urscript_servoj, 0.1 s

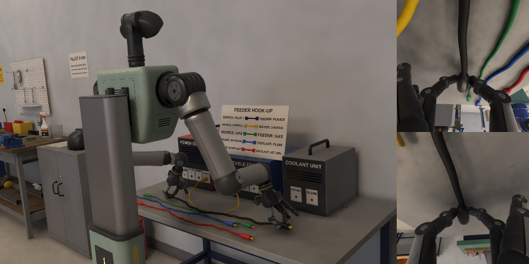R joints 2 23 -15 91 -29 -93 42, 449 -359 30, 1 -42 -91, 100 1 1, 17, tips 0 -19 144, 23 94 137, 0 16 146, -23 95 135. L joints 4 22 -20 91 -24 -95 40, 449 328 30, 1 43 -90, -100 4 1, 17, tips 0 19 144, 23 -96 134, 0 -16 146, -23 -93 137. Torso joints 907. Base. Camera -848 -1181 680, 71 69 -16, 69 -72 -7
servoj([0.0368, 0.4065, -0.2560, 1.5929, -0.4978, -1.6256, 0.7363]) # right
rq_move(220) # right
set_thumb([0.000, -0.019, 0.144]) # right
set_index([0.023, 0.094, 0.137]) # right
set_middle([0.000, 0.016, 0.146]) # right
set_ring([-0.023, 0.095, 0.135]) # right
servoj([0.0626, 0.3899, -0.3484, 1.5957, -0.4241, -1.6658, 0.7061]) # left
rq_move(220) # left
set_thumb([0.000, 0.019, 0.144]) # left
set_index([0.023, -0.096, 0.134]) # left
set_middle([0.000, -0.016, 0.146]) # left
set_ring([-0.023, -0.093, 0.137]) # left
set_torso([0.907])
set_base([0.000, 0.000, 0.0000])

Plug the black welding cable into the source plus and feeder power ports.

servoj([0.0253, 0.3512, -0.1828, 1.6959, -0.5170, -1.7415, 0.6777]) # right
rq_move(250) # right
set_thumb([0.000, -0.006, 0.139]) # right
set_index([0.023, 0.087, 0.141]) # right
set_middle([0.000, -0.005, 0.137]) # right
set_ring([-0.023, 0.088, 0.140]) # right
servoj([0.0441, 0.3576, -0.2620, 1.6908, -0.4433, -1.7577, 0.6388]) # left
rq_move(250) # left
set_thumb([0.000, -0.005, 0.133]) # left
set_index([0.023, -0.089, 0.139]) # left
set_middle([0.000, 0.021, 0.124]) # left
set_ring([-0.023, -0.090, 0.139]) # left
set_base([0.000, 0.000, -0.0002])
